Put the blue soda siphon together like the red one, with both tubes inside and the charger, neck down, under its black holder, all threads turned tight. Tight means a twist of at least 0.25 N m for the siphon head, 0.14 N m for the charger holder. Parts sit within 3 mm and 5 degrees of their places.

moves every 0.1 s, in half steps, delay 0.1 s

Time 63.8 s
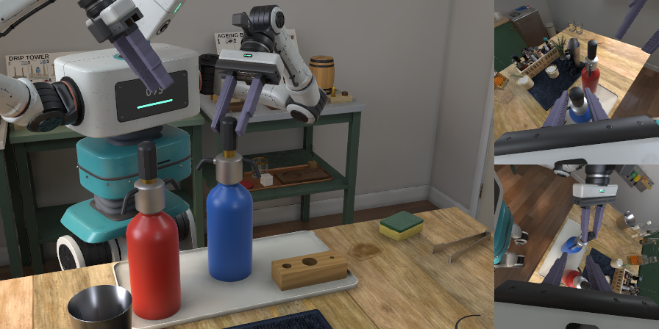C522 R458577527552585503561466428046e362560508 L488598524470570435409500542046e536608608

R541516498456416519500
R541512498460414519500 L501496502
R542510499465412519500e584486508 L504490509
R545510500467412519500e583486515 L509482518
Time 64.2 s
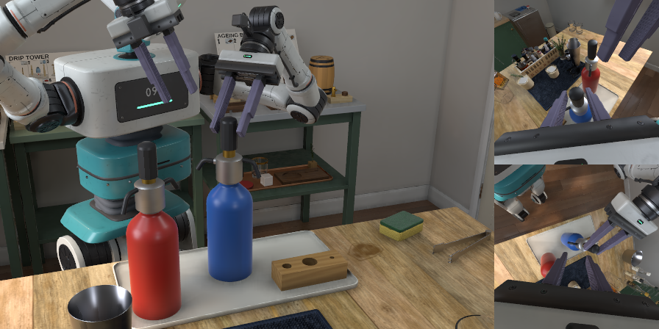C522 R467581526537593502593464492046e381557507 L488598524470570435409500542046e536608608

R545508500471410519500e587490518 L518478536
R543508501476408519500e578482528 L525480552498502501500
R543508501478408519500e569472542 L529502559496506502500
R542506499483408520500e575480544 L530534561496508502540
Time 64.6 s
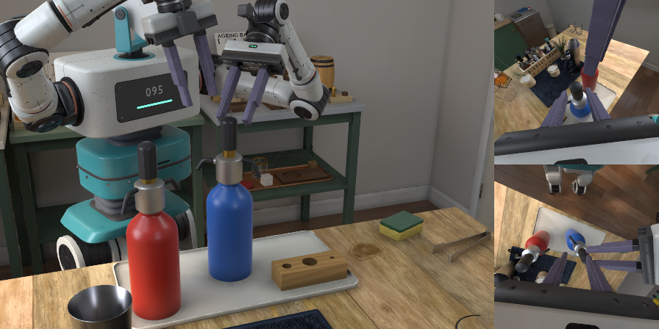C522 R477583526521598502579482559046e399554511 L491594531469569435410500543046e539607612

R542508499486412518500 L528564553495510503540
R539514499491418518500 L524590540495510504540e506592575
R530516498494434514500 L518604523495510504540e493598572
R520516499495452509500 L511608508495512503540
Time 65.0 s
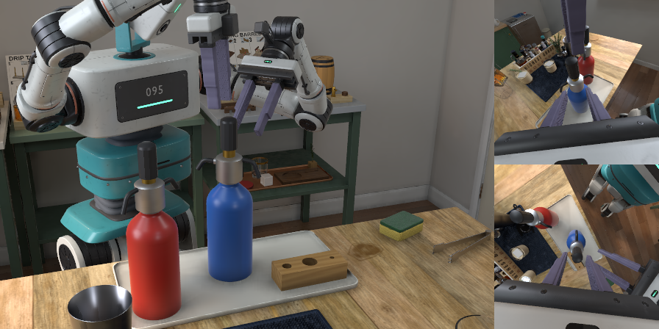C522 R486585526505600501526497596046e416553520 L497607543464566434413500549046e543622628

R511514499498472505500 L502608490495512503540
R504512500499488503500 L496600478495508504538
R502508499 L490582471497506504500
L489562472498504501500
